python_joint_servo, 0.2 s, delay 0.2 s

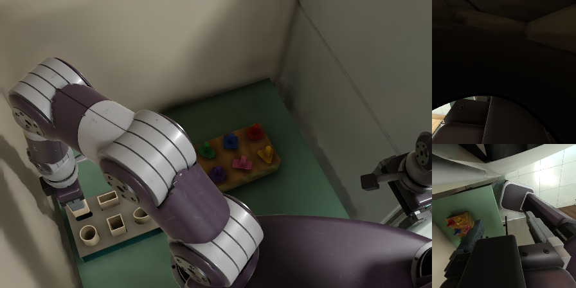R joints -14 -4 38 139 0 7 79, 229 -146 314, 0 0 -100, -91 -42 0, 94. L joints 59 43 41 83 -1 12 59, 248 503 148, 0 1 -100, 89 46 0, 35. Torso joints 887. Base. Camera -141 208 1175, 48 -1 -88, 7 -100 5
right.servo_j([-0.240, -0.072, 0.661, 2.433, -0.002, 0.117, 1.382])
right.gripper.move(0.094)
left.servo_j([1.030, 0.750, 0.717, 1.453, -0.012, 0.214, 1.036])
left.gripper.move(0.035)
torso.move(0.887)
base.move(0.000, 0.000, 0.000)

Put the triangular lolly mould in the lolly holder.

right.servo_j([-0.238, -0.072, 0.661, 2.434, 0.001, 0.116, 1.376])
left.servo_j([1.030, 0.840, 0.723, 1.389, -0.001, 0.179, 1.026])
left.gripper.move(0.025)
base.move(0.000, 0.000, -0.001)
